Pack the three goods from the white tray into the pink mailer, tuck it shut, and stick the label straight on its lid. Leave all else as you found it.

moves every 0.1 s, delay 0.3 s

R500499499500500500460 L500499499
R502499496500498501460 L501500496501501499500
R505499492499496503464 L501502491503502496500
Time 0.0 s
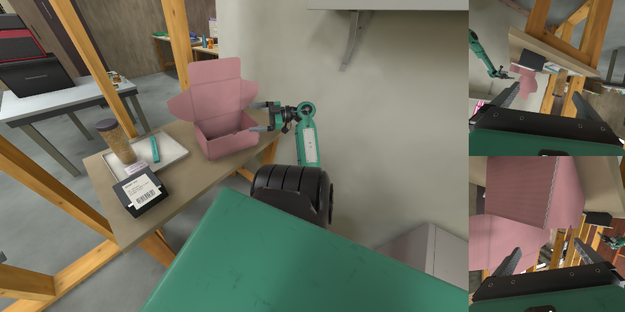C544 R515586396402516509497537407110e575639322 L375592277540539583409511539110e395631174 E437543

R508500487497492505500 L500505485505505493500
R511501482495488506500 L500507479506507490500
R513502479494485508500 L500509476508508487500
R515502477494484509500 L501509474509508486500
R517502477494484510500 L500508473510508486500
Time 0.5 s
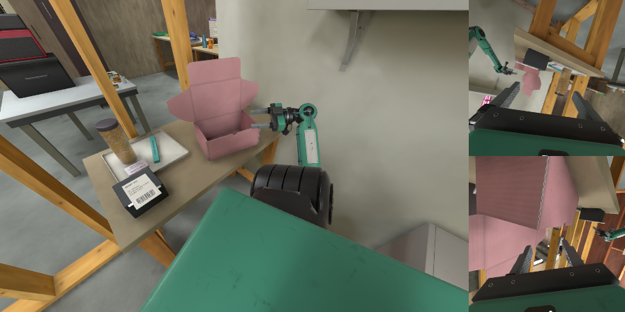C544 R518587392401510498505533406062e575640321 L375594272549530582413517546110e398634172 E437543

R519502478493485511500e509499490 L499506474512507486500
R521502479492486512500e513497486 L499506475513505486500
R525503480492487512500e511498485 L499505475513504487500
R526503482491488513500e513497483 L498504476513503487500
R527504484489490514500e511499481 L498504477513502486500
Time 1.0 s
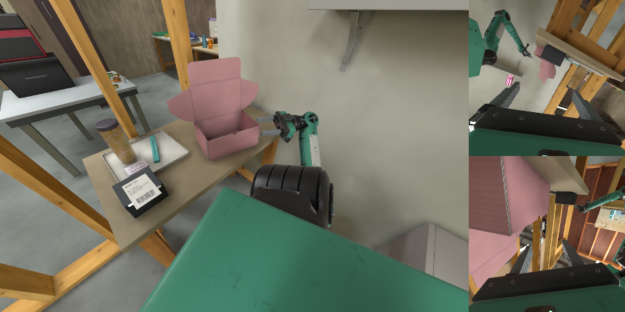C544 R527588381405489470526524407062e577640317 L374598258563499578426528561110e408642169 E437543

R527506487487493513500 L498505478513500486500
R526507489486495512500 L497505479512499486500
R523508491484497511500 L496505480512498485500
R520510494483499509500 L496505480512498485500
R517511497482500507500 L496506481512497485500e528513508
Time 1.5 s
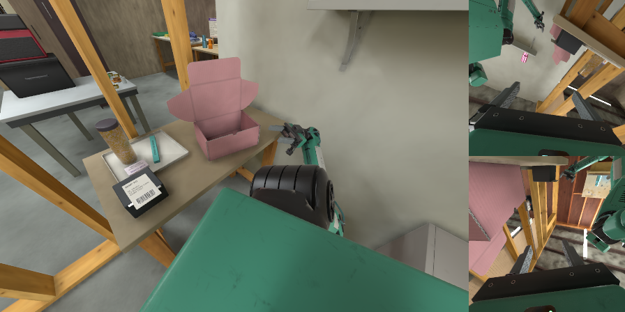C544 R541591373417460462537512408062e580641306 L373601247560465572434530569110e420649169 E437543

R514512499481501506500 L496506482511497484500e528512509
R510513501481502504500 L495506483510496484500
R507514502481502502500 L495506484509496484500
R505514502481502502500 L495506484508496483500
R504515503481503501500 L494507485507496482500
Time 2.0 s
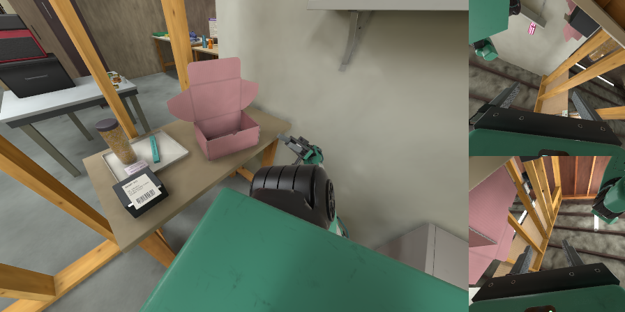C544 R549598372423440479536485408062e579644293 L370604238541436565439534572110e434656172 E437543

R502516504481504500500 L493507485507497482500
R501518505480504500500 L493507486507497482500
R500519505480504500500 L493507487506497482500
R499519505481504500500 L492507486505497482500
R498520505481504500500 L491507486505497482500
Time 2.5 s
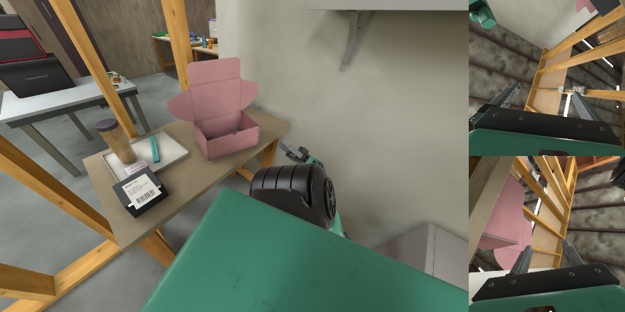C544 R551607375424436506532454417062e580644280 L366608230513419558447543573110e449659175 E437543

R497522505481504499500 L491508486505498482500
R497523504481504499500 L491508486506498482500
R496524504481505499500 L489508485506498481500
R496525504481505499500 L489507485505499481500
R496525503481505499500 L489507485505499482500
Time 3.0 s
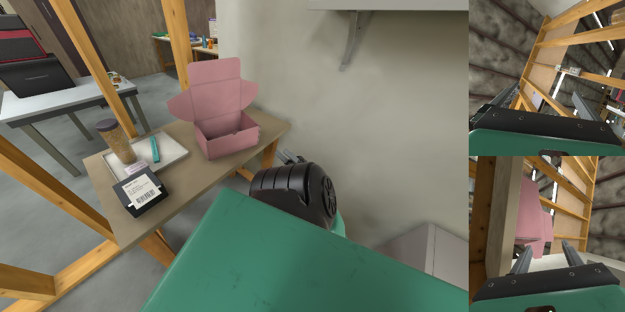C544 R549618378425444534526427436062e581641268 L361612223483415550460552575110e462661176 E437543

R496526502481506499500e498495480 L489508484506499482500
R496528502481506499500 L488508484506500482500
R495528501481506499500 L487508483506500482500
R495529500482507499500 L487508482506500482500
R495529499482508499500 L487508482506500481500
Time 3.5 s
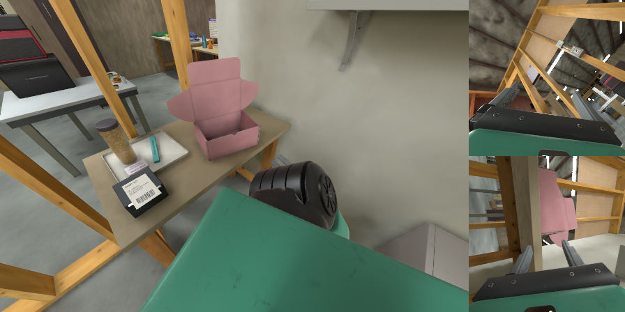C544 R547632381429461558520409463062e580638257 L355616216454422541478556580110e472661176 E437543

R495530498482508499500 L486508482506500481500
R496530497482508499500 L486508482507500482500
R495530496482508499500 L486509481507500482500
R495530495482509499500 L486509481506500482500
R494530493482509499500 L486508482506500482500
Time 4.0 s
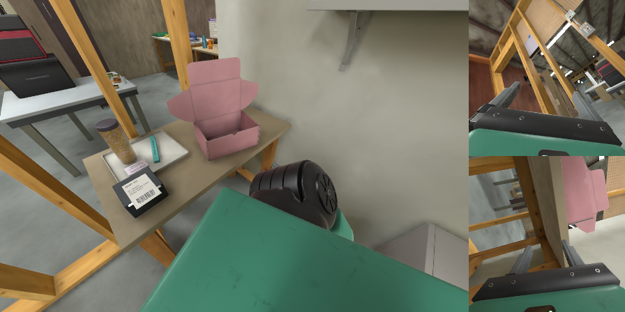C544 R544648381438485577516401493062e581634248 L348621206430437534496551586110e478661172 E437543

R494530491483509498500 L486508483506501482500
R493530490483509498500 L486508484506501482500
R492530488483510498500 L486509485505501482500
R491529487483510498500 L486509486504502481500
R489528484482509498500 L486509487503503481500
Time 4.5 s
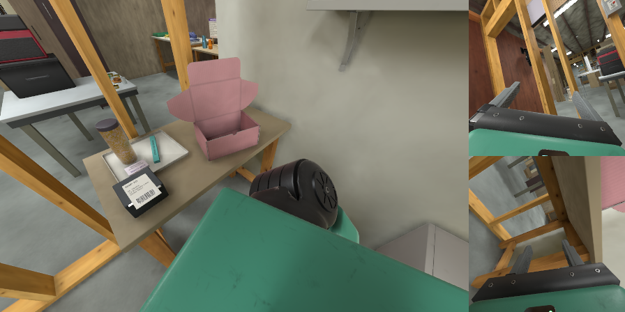C544 R541664377452513587515404522062e585628244 L340625197413461529513539591110e478660161 E437543

R488529482482509498500 L487509489502503481500
R485529479482508497500 L488508490500503482500
R483529477482507497500e514494516 L488509492499504481500
R480528473481505496500 L489508492497504481500
R478528470480503496500 L491508492495505482500
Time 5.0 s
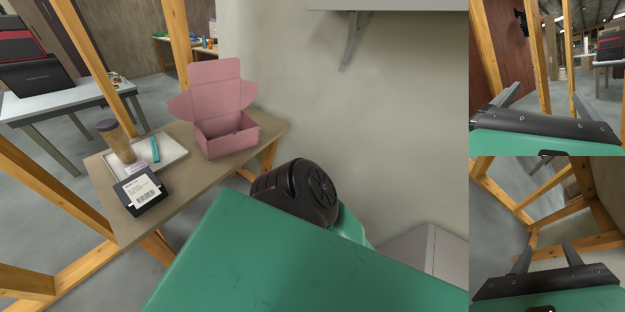C544 R534680369467542585518415549062e593622247 L333631191406491532529528592110e469654138 E437543

R476527468480501496500 L493507493494505483500e465461447
R474525467481499496500 L495506494494504485500e466459454
R473523465481496495500 L496504495495503488500e472465466
R474520464481493495500 L498503497496503491500e480475478
R477518465483492496500 L499501498497502495500
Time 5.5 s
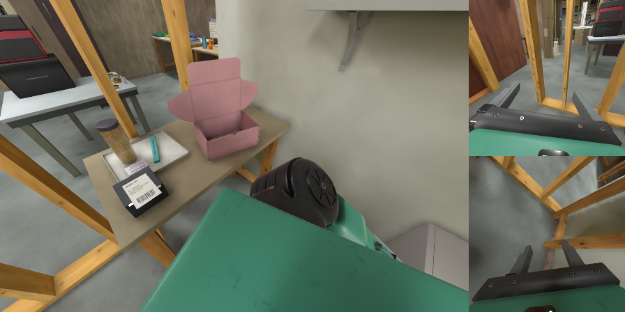C544 R522694353475571566516435575062e599621259 L328635187411523539544523587110e451636111 E437543

R478515467484492497500
R482512473487493497500
R488508481491495498500
R493505490495497499500
R497502496
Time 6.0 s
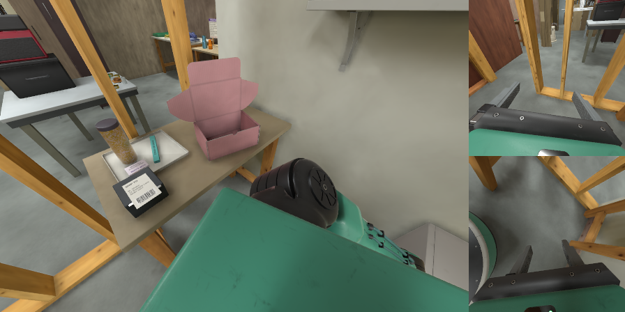C544 R510704335475588540501459591062e601623274 L328637185414533540548523585110e446629105 E437543

hold
hold
hold
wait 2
R501499501 L501498501
hold
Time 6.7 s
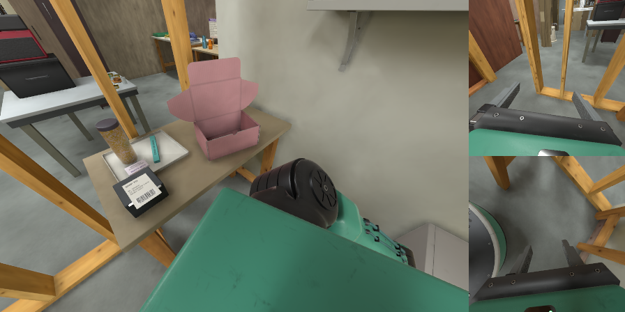C544 R508705332475590535498463593062e601624276 L328636185414533540548523585110e446629105 E437543

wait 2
R500499501 L500497501
R500496501e500496501 L500494501e499494499
R500491500e500491501 L501490500e500489499
R500487500e500486500 L501487500e501486500
R501483500e500483500 L501483500e501483501
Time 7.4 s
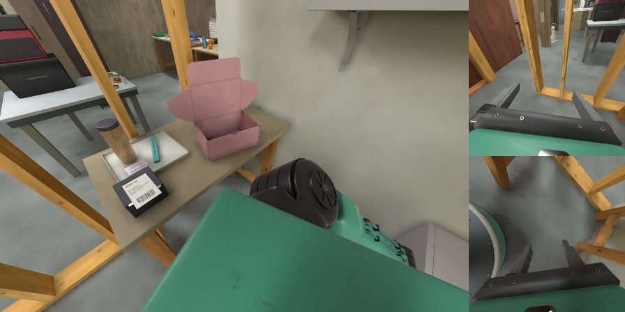C544 R508705333475590535498463593062e601624277 L328636186414533540548523585110e446629105 E437543

R501479500e500480500 L500478500e500480500
R500475500e501478500 L501475500e499478499
R500474500e501478501 L501473501e498477498
R501477500e501478500 L501475500e499478499
R501480500e500479500 L500478500e500479500
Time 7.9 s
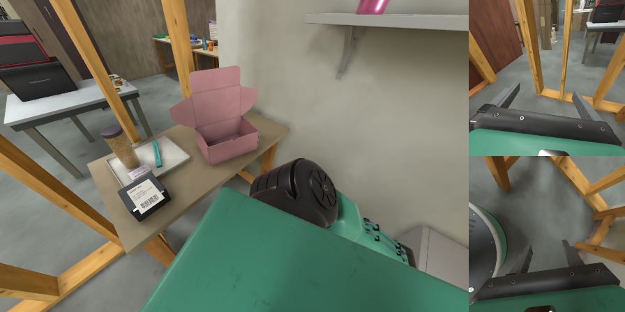C544 R508704332475590535498463593062e602624277 L328635186414533540548523585110e445629105 E437543

R500480501e499480500 L500480500e500479501
R500479501e499479500 L500479501e500479500
R500478500e500479500 L501478501e500479500
R501478500e501479500 L501477500e500479500
R501479500e500479500 L501478500e500479500
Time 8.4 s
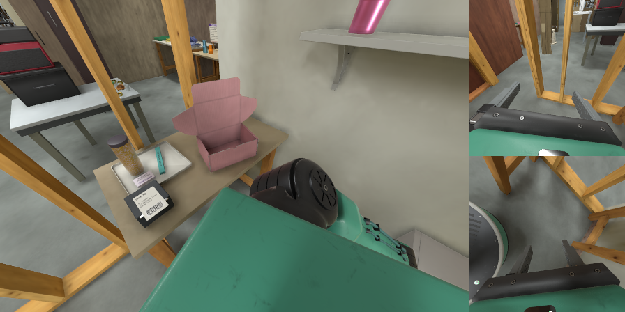C544 R508703333475590535498463593062e602623277 L328635186414533540548523585110e445629104 E437543

R501480500e500479500 L501479500e501479500
R500479500e500479500 L501478500e500479500
R500479500e500480500 L500478500e500479500
R500480500e500480500 L500479500e500480500
R500481500e499480500 L501480501e500480501
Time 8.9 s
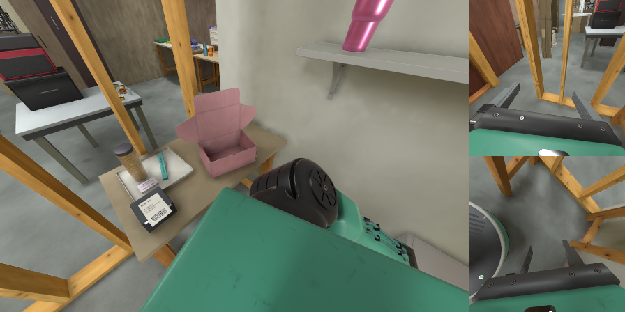C544 R508703332475590535498463593062e602623277 L328634186414533540548523585110e445628104 E437543

R501479501e500479500 L501478501e500479500
R501479501e500479500 L501478500e500479500
R501479500e500479500 L501478500e500479500
R500478500e500479500 L501478500e500479500
R500478500e500479500 L500477501e500479500
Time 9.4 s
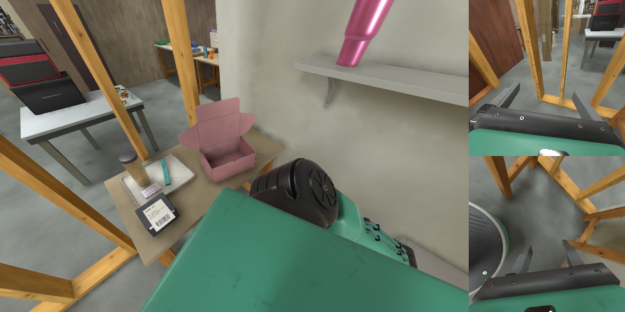C544 R508703333475590535498463593062e602623277 L328634186414533540548523585110e445628104 E437543

R501479500e500479500 L500478500e500479500
R501480500e500479500 L501479500e500479500
R501479500e500479500 L501479500e501479500
R500479500e499479500 L501478501e500479500
R500479501e499479500 L501478501e500479500
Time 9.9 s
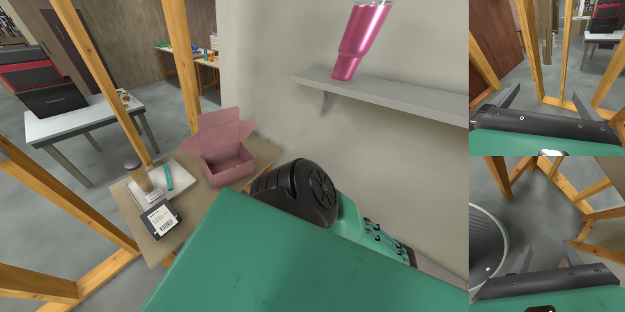C544 R508703332475590535498463593062e602623277 L328634185414533540548523585110e445628104 E437543

R500479501e500479500 L501478500e500479500
R501479500e500479500 L501479500e501480500
R501482500e500480500 L501481500e501481501
R501485500e498482499 L501485501e502482502
R500490500e498487499 L501489501e501486501
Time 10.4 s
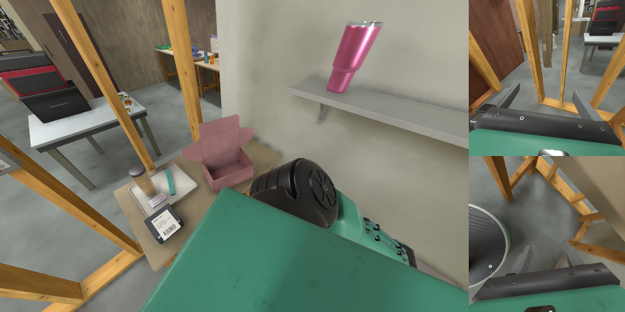C544 R508703332475590535498463593062e602623277 L328635185414533540548523585110e445629104 E437543

R500494500e499493500 L500493500e501493501
Re500498500
hold
hold
E506501
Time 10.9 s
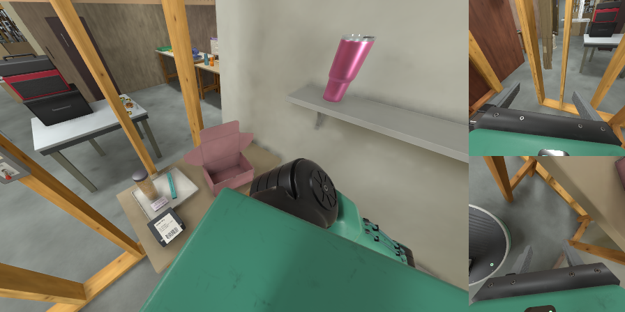C544 R508705332475590535498463593062e601624277 L328637185414533540548523585110e446629105 E437543

E525502
E554505
E588508
E618511
E640513
E650514
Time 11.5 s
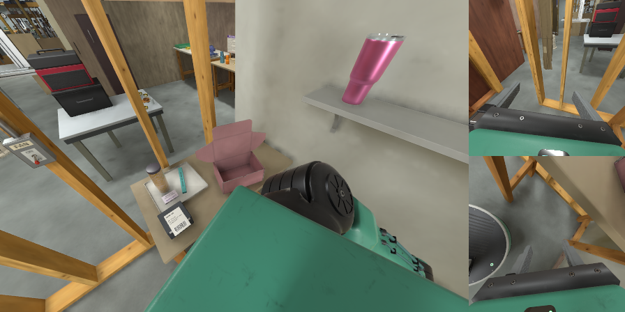C545 R526705329481590539515463592062e608624258 L323636217423533554562523575110e424629117 E448544

E649514
E636513
E612510
E579507
L501499499
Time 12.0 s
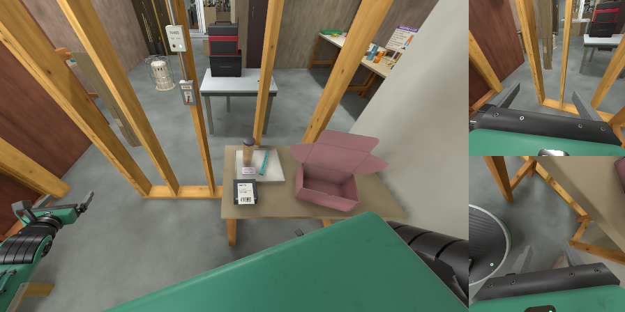C549 R588703284513590541574463557062e599622176 L363635343481533593597523511110e368627200 E491548

hold
hold
hold
hold
hold
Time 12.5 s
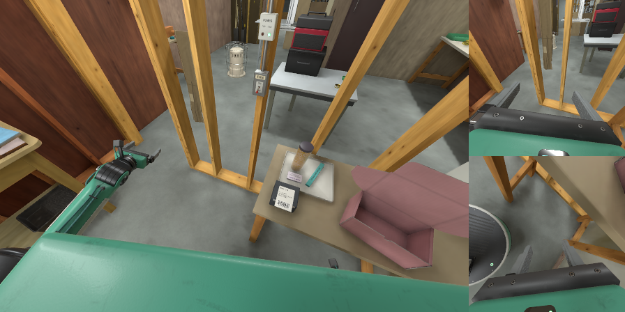C550 R600703258524590536586463535062e581622151 L399634375507533594596523485110e365627236 E507550

hold
B500500498
B500499492
B500497482
B500494470
L502498500500500500500 B501492459
B501491450
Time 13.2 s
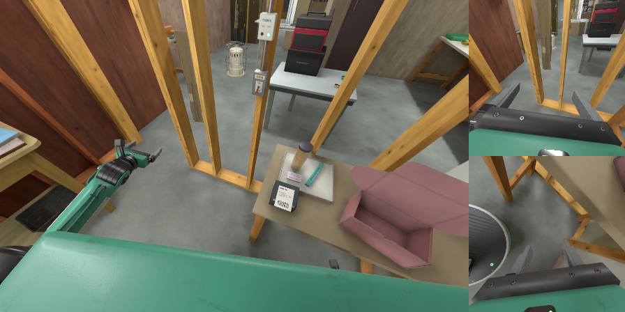C550 R600702258524590536586463534062e581622152 L400634376507533594596523485110e365627235 E507550

B501490442
B500488434
L501499498 B500487428
B500486423
B501486420
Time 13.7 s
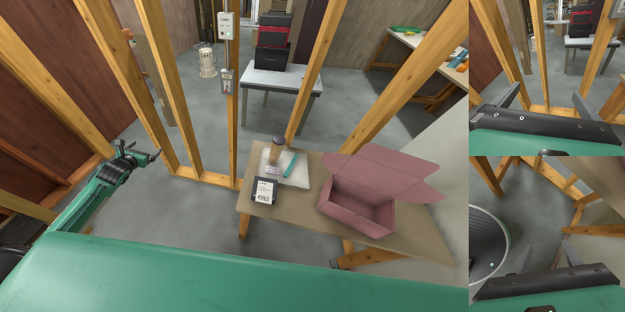C550 R600702258524590536586463534062e581622151 L400634376507533594596523485110e366627237 E507550

R501500499 B501486419
B500486420
B500486422
B500486425
B501487430
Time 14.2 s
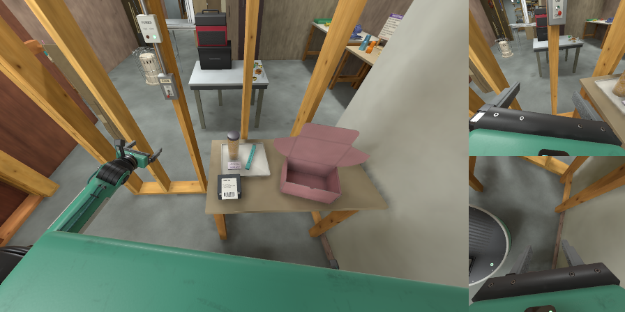C550 R600703258524590536586463534062e581621151 L400634375507533594596523485110e365627236 E507550

B501489437
B500491445
B500492453
B500493463
B501495474
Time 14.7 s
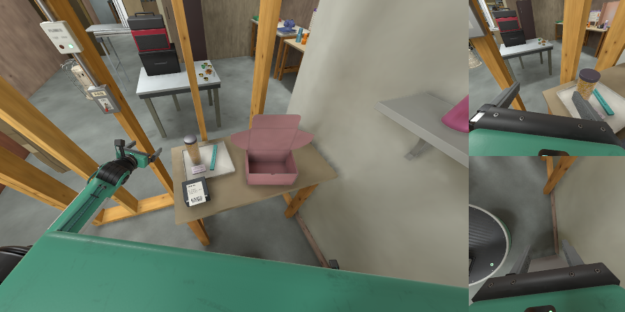C550 R600703258524590536586463534062e580621151 L400634375507533594596523485110e365627236 E507550

B500497486
hold
hold
hold
hold
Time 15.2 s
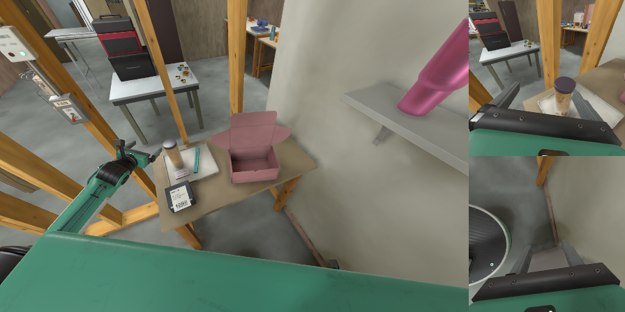C550 R600703258524590536586463534062e580621151 L400634375507533594596523485110e365627236 E507550

hold
L503506500499501499500
L504514500498503497500
L506524501496505496500
L508532501494506495500
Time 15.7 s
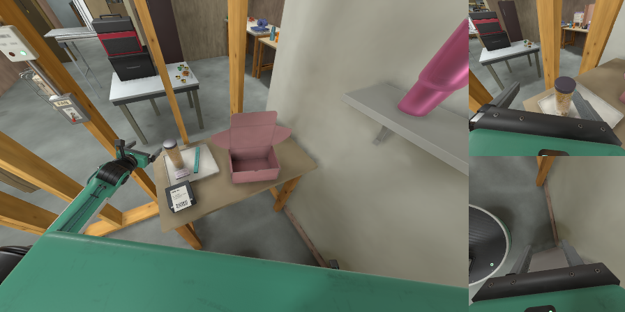C550 R600703258524590536586463534062e580621151 L400635376508533594596522484110e365627237 E507550

L510539502493507493500
L511543502493508492500
L511540501493507493500
L509534501494506494500
L507524500495505496500
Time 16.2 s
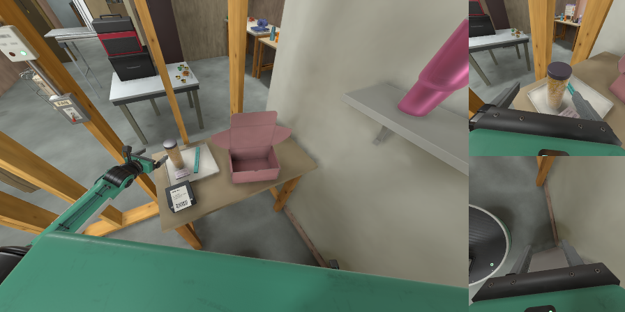C550 R600703258524590536586463534062e581621151 L404653377523541588595509471110e360621241 E507550

L504515499497504497500
L502507499498502499500
hold
hold
hold
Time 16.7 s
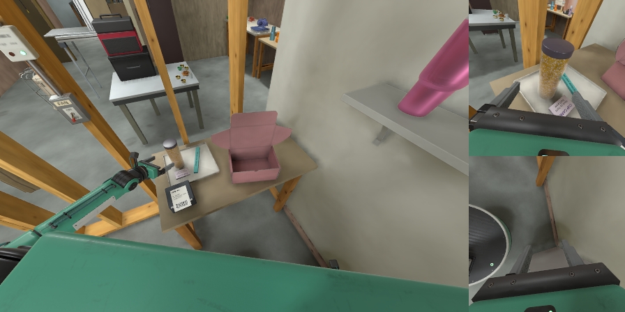C550 R600703258524590536586463534062e581621151 L407665377532545583593500464110e356614248 E507550

hold
L504500507
L507502515
L510505524
L512507530500500500477
L513508530
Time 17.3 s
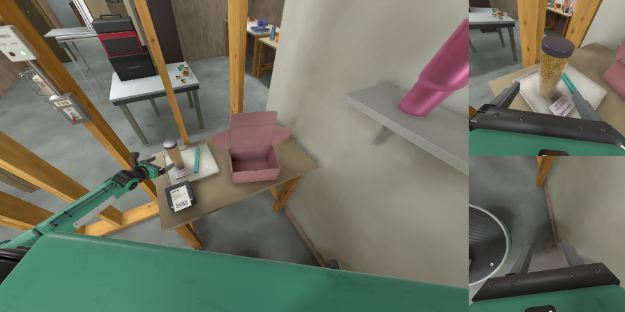C550 R600703258524590536586463534062e581622151 L408666379532546583593500464110e357616252 E507550

L511508526
L509507519
L506505513
L503503506
hold
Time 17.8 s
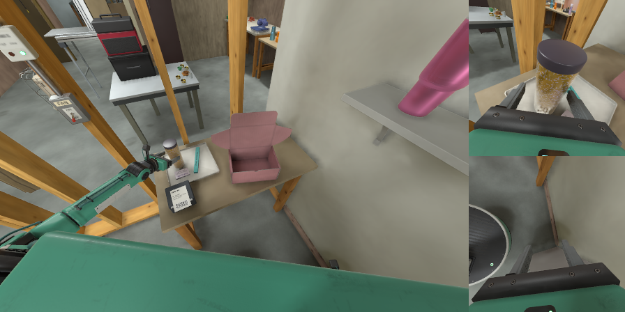C550 R600703258524590536586463534062e580621151 L413670394532546583593500464087e363620265 E507550

hold
L501498499500500500460
L501498499500500500460
L500499499500500500460
L500499499500500500490
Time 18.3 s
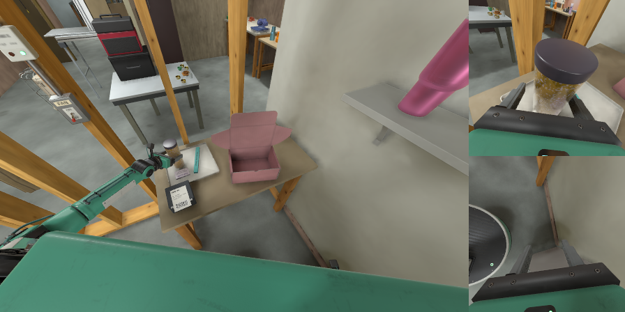C550 R600703258524590536586463534062e581621151 L415672396532546583593500464087e365621267 E507550

L500499499500500500490
L500499499500500500490
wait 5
L500490499
L501480498500499500500
L507468497499498497500
